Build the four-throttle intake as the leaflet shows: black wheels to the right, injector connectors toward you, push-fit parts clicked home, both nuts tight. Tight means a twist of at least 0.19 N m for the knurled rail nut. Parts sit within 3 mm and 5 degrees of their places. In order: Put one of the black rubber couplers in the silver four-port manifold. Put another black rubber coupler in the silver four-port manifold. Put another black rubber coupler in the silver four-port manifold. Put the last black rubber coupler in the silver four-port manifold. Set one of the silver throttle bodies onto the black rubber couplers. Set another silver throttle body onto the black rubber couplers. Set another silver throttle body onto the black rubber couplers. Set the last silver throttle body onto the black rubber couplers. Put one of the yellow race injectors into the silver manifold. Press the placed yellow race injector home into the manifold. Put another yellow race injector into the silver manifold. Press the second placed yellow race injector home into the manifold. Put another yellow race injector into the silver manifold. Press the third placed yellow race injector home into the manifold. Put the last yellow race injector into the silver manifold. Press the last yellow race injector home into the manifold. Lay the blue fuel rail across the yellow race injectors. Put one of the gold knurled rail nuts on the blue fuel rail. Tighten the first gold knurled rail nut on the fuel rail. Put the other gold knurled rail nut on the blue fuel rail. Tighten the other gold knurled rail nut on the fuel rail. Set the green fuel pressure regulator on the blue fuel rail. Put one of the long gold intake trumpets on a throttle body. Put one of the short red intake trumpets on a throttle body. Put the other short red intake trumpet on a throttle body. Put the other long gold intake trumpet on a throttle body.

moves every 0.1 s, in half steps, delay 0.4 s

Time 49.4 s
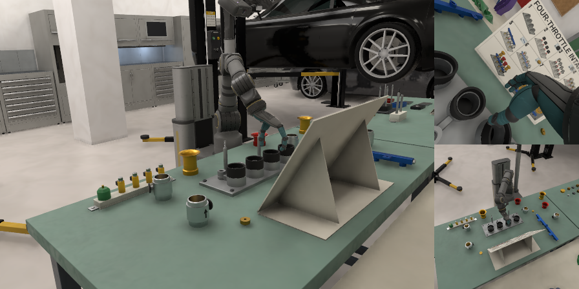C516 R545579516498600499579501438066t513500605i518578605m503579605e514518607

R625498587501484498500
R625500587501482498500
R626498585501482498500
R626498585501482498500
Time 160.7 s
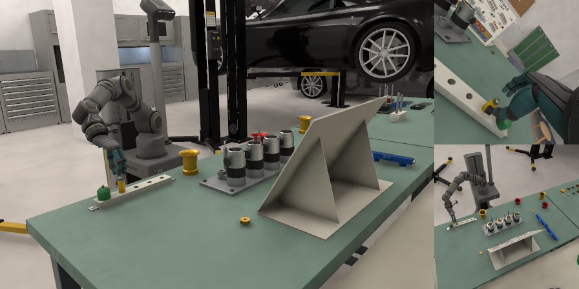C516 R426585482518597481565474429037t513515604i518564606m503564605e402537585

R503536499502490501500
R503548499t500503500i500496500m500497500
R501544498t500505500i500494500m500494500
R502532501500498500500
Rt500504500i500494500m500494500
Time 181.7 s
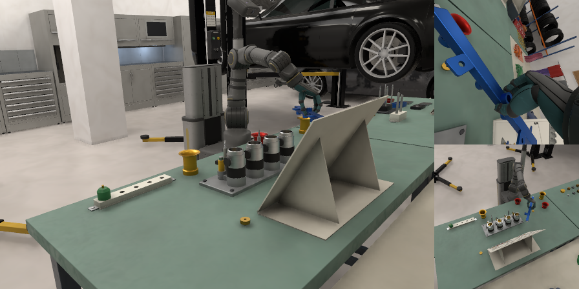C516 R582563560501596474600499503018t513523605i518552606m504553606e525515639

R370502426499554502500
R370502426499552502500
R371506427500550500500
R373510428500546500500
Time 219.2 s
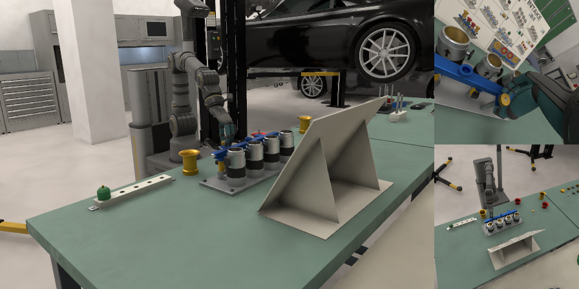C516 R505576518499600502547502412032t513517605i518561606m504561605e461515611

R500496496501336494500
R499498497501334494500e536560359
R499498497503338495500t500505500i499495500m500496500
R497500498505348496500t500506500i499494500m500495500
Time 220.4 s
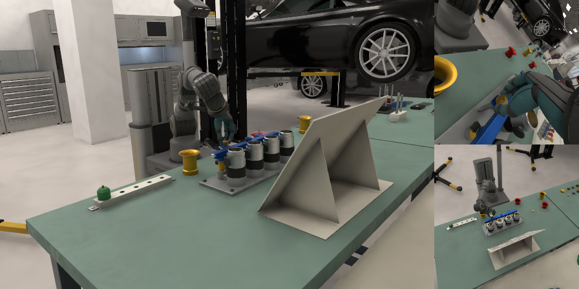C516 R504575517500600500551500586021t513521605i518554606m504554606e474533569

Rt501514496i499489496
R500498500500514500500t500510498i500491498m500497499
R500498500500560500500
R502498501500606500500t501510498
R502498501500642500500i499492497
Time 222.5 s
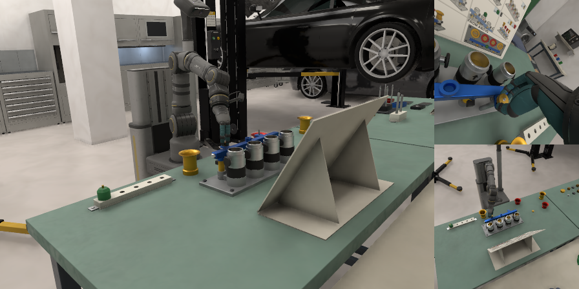C516 R505575517501600503493503400017t512525604i518555606m503554605e463515610

R500498500500666504500t504514496m501495498
R500498500500662504500t503512496i499490496m501496498
R500498500501622505500t502505499i500496499m500498499
Rt500499500i500501500m499500500
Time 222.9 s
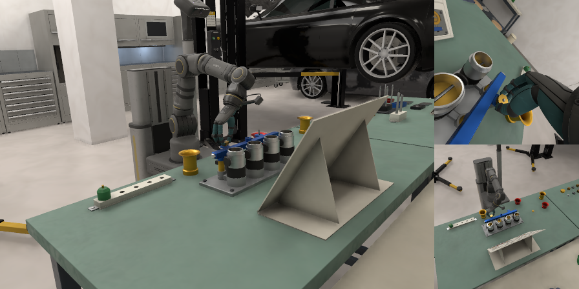C516 R504575517502600501419502442017t513523605i518553606m503553605e472518596

R502498501501526503500i500501500m500501500
R502498501502498501500t501498500i500502500m500502500
R502500501502452501500t501498500i500502500m500502500
R503498499500404500500t501496500i500505500m500505500
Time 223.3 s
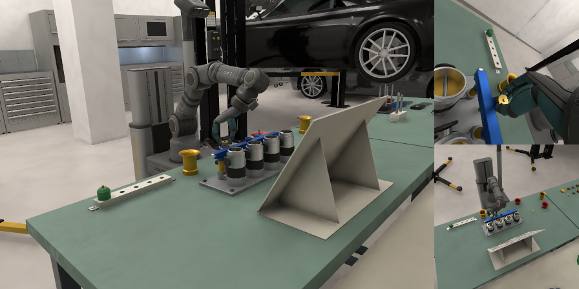C516 R504575516501600500401501517018t512523604i518554606m503553605e483529579

R502498501500366500500t500496500i500506500m500506500
R502498501500348500500
R501498503500340500500i499502500
R502498504499336502500
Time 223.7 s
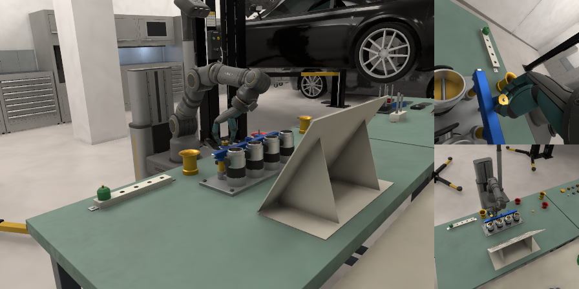C516 R504575516500600500401500511023t513521605i518557606m503556606e484530578

R501498505499338502500
R501498505497340501500m501500500
R501498503498350499500
R497496501497362498500
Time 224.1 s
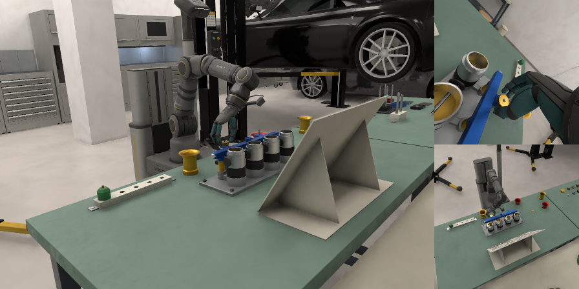C516 R505575516501600501423501436032t513517605i518562606m503561606e474520592

R497496498497372498500
R496496495497376498500
R497496494498378496500
R499496495498374496500
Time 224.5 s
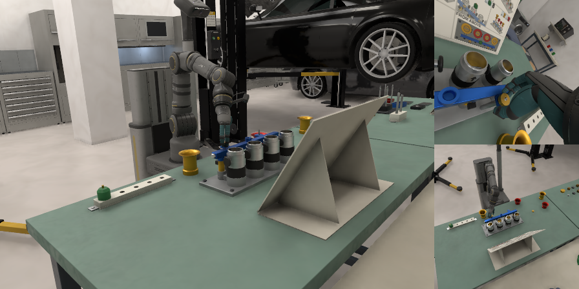C516 R505576518499600503499503400032t513517605i517561606m504561606e464515608

R499494495499362495500
R500494496499348495500
R500494496501340494500
R500496496501336494500e539548363
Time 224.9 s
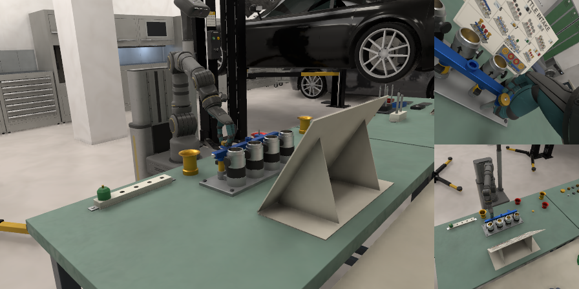C516 R504576518498600502561503421032t513517605i517561606m504561606e461515609

R499498497503334495500
R498500496503338495500t500505500i500493500m500495500
R497500498504348498500t500506500m500494500
R497500498504372498500i500492500
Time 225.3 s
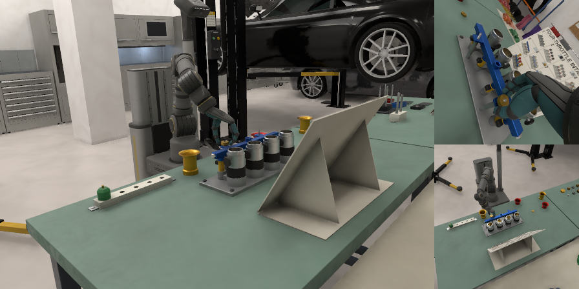C516 R504575518498600500599502489032t513517605i517561606m504561606e466517597

R498500499503412499500t500505500i500492500m500494500
R498500499503450499500t500500499i500497500m500494500
Ri500498499m500494500
Rt500504499i500494498m500499499
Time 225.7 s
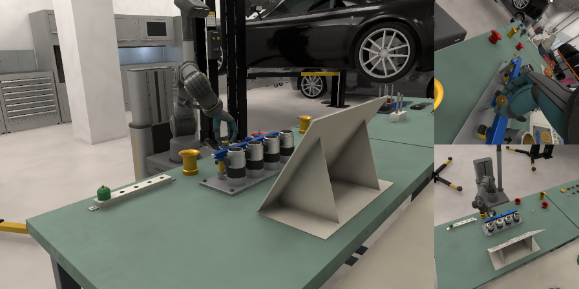C516 R504575517499600499573501568023t513521605i517556606m504557606e471527576

R498500499502496501500t500511498i500490497m500498498
Rt501516496i500487496m500497497
Rt501517496m500495498
Ri499488496m500495498
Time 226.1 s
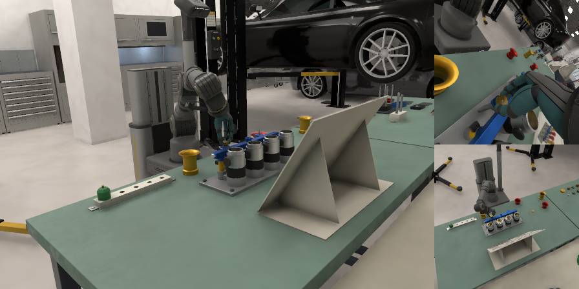C516 R504575518500600500550500587020t513521604i518553606m504553606e474534568

R500500500500518500500t500515496
R502500501500564500500
R502500501500610500500
R502498501498644499500
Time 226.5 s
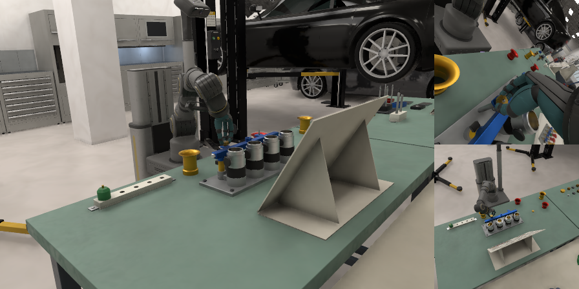C516 R504575517500600500549500587016t514524604i519551606m504553605e474534568

R503498499498658499500
R503498499498664499500
R501500498501664498500
R501500498499664497500
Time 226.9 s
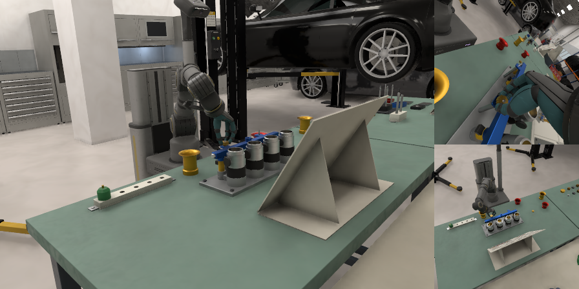C516 R504575518499600500576500565016t512524605i518551606m503553605e472530573

R499500497499660497500t503515495m500494498
R499498497497646498500
R499498497497634498500
R501498498496626500500
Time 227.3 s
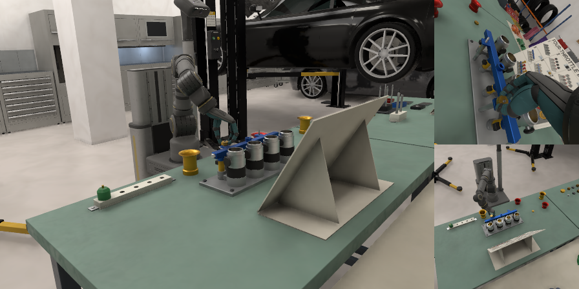C516 R505575518499600501598501482016t512523604i518551606m503554605e466518593

R501498498497622501500
R501498498497622501500t503512496i498486495m501492496
R499498497497634501500
R498498496496646502500
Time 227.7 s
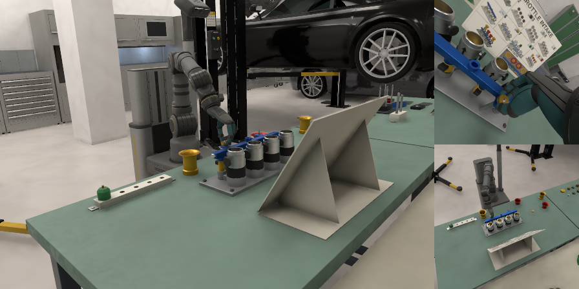C516 R505575518500600502556502417016t512525604i518552606m503555606e461515608

R498498496496658502500
R498498496497664505500
R497498498497666505500
R498498499500666504500
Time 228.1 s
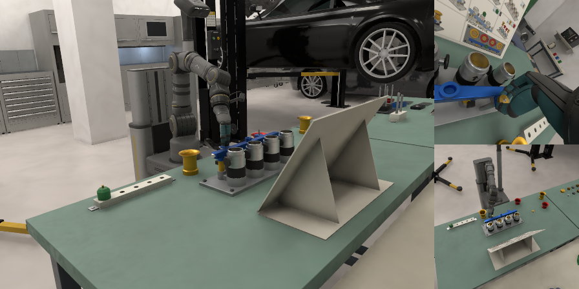C516 R505575517501600503491503400016t513526604i517553606m503555605e463515610

R497498501500666504500
R498498503501660505500t501511498i500489497m500495499
R500498504501618505500t500504499i500496499m500498500
Rt501500500i500501500m500501500
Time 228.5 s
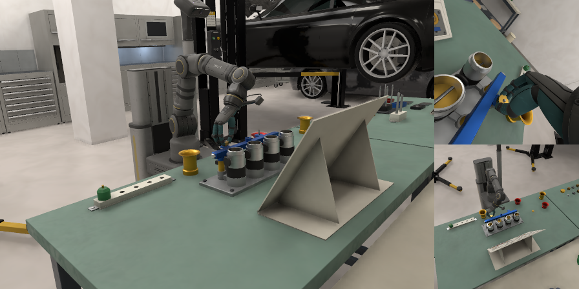C516 R505575516502600501418502443016t514524604i517552606m504554605e472518595

R501500503502524501500t500499500i499502500
R502500501502494501500t500499499i499502499m500502499
R502500501502448501500t500498500i499502500m500502500
R502500501502400501500t500495500i500505500m500505500
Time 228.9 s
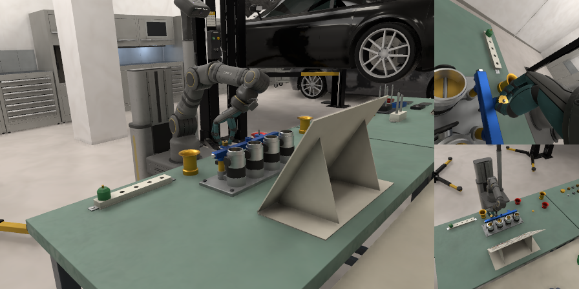C516 R504575516501600499402501517018t513523604i518553606m503554605e483529579

R502498501500364500500t499494500i501508499m500505500
R502498501500346500500t499497500i501506499
R503498502500338500500i501503499m500502500
R502498504499336502500
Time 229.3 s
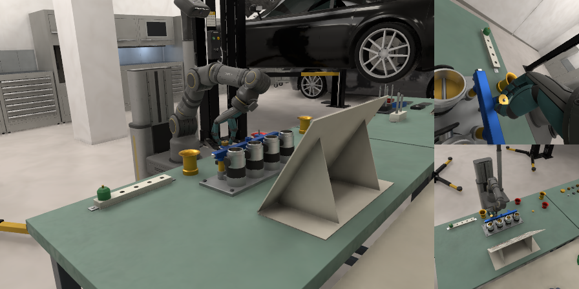C516 R504575516500600500400500510022t514522604i517556606m503556605e484530578

R501498505499338502500i500499500
R500498504497340501500
R499498502498350499500
R498496499497362498500
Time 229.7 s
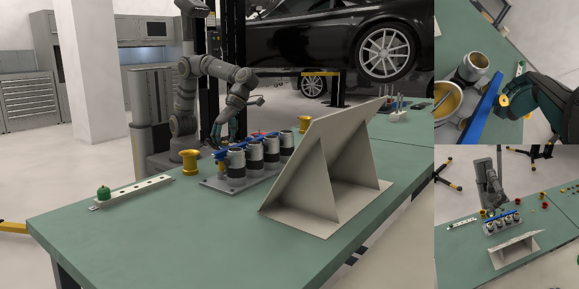C516 R505575516501600501425502434031t513518604i518562605m503561605e474519593

R498494496497372498500
R496494495497378498500
R496496495498380496500
R498496496498374496500
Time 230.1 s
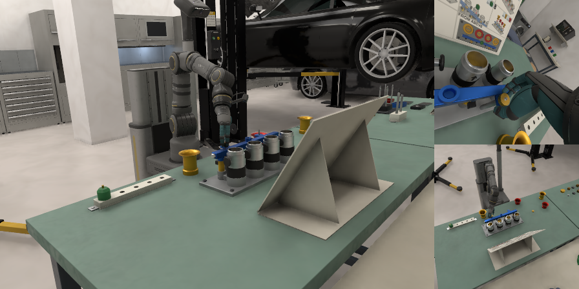C516 R505576518499600503501503400031t513518604i518561605m503561605e464515608

R500496496499360495500
R500496496499348495500
R501496494501338494500
R500496496501334494500
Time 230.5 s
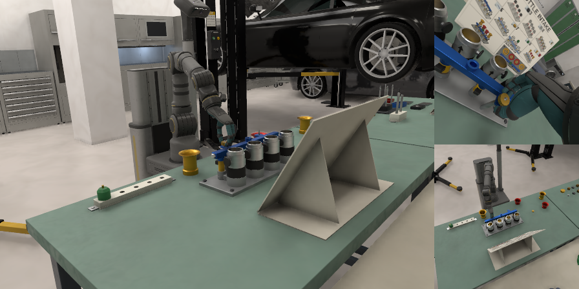C516 R504576518498600502563503422031t513518604i518561605m503561605e461515609

R499498497503334495500
R497500498502340497500t500504500i500495500m500495500
R497500498504350498500
R497500498504376498500i500495500
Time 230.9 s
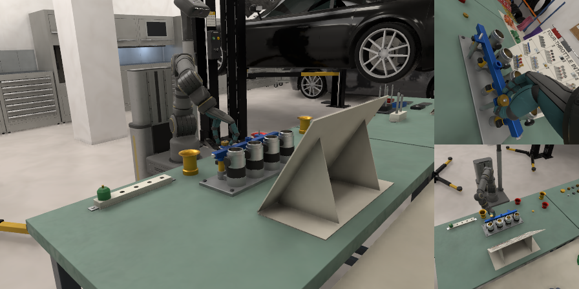C516 R504575518498600500600502492031t513518604i518561605m503561605e466517596

R497500498504416500500t500503500i500495500m500495500
R498500499503452499500t499498500i500495500m500496500
Ri500495500m500495500
Rt500501500i500499500m500500499
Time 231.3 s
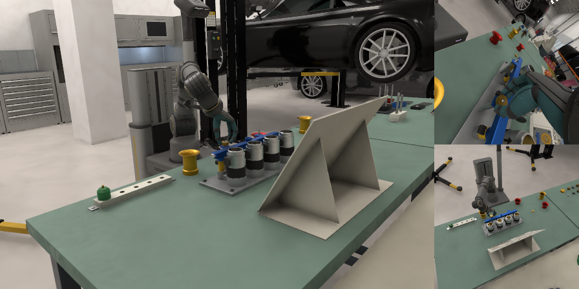C516 R504575517500600499572501570024t513521604i518557605m503557605e472527576

Rt500508498i500496498m500499499
Rt501514497i500492497m500497498
R498500499
hold
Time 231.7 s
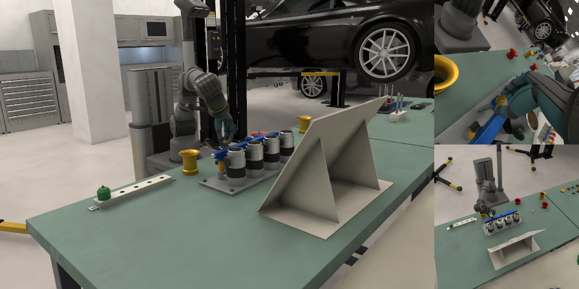C516 R504575518500600500549500587022t513519604i518554606m503553605e475534569

R500500500500522500500t501511497i499491497m500496499
R500500500500568500500t501512497
R502500501500614500500
R501498503500646500500t502513497
R502498501500658500500t503513497i499490497m501496499
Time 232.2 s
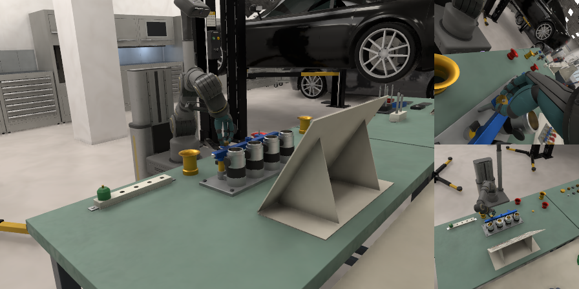C516 R504575517500600500549500587018t513523604i518553605m503554604e475534568

R502498501500664500500
R502498501501664498500
R500500500499666497500
R500500500499658497500
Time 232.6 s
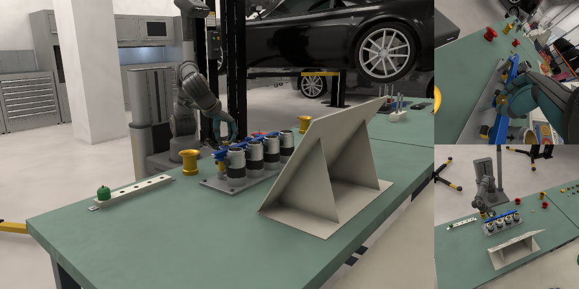C516 R504575517499600500589501546018t511523604i518553605m503553605e471526577

R500498500497646498500
R502498501497634498500
R503498499496626500500t505512497m500494498
R503498499496622500500
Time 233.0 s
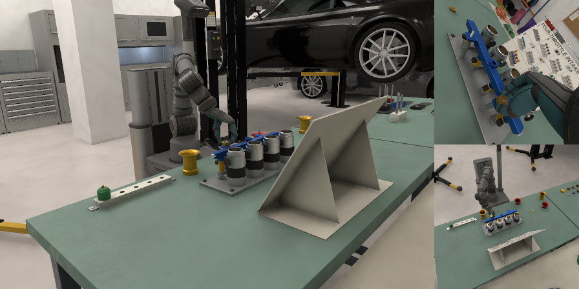C516 R505575517499600501595502470018t511523604i517553605m504553605e465517598

R503498499496622500500
R504498498497634501500
R502498497496648502500
R500498496496658502500
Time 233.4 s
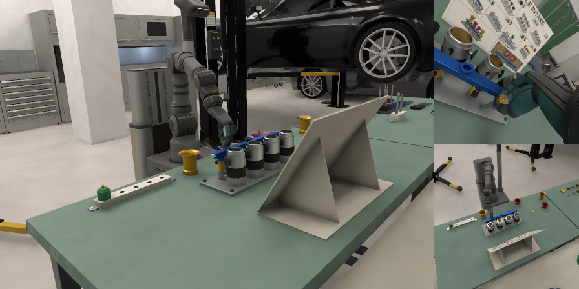C516 R505575517499600502540502408017t512525604i517555605m503554605e461515610

R500498496495664504500
R499498497495666504500
R499498497498666503500
R498498499500666504500
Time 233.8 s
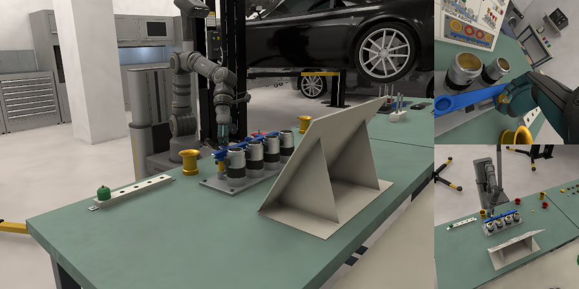C516 R505575517501600503469503405017t513525604i517555606m503554605e465515607

R500500500500658504500t501509497i500492497m500496498e567582386
R500500500501614505500t501503499i500497499m500499499
R500500500502562504500t501500500i500501500m500501500
R500498500502520501500t501499500i500502500m500501500
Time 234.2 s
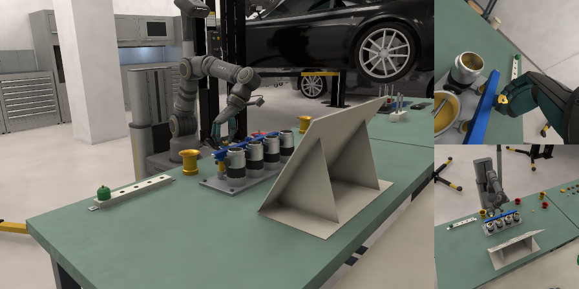C516 R504575517502600500406502465018t513524604i517554605m503553605e476521591

R502498501502490501500t502498500i500502500m500502500
R500500500500448500500t501498500i500503500m500502500
R502500501500406500500t501495500i500505500m500506500
R502498501500376500500t500496500
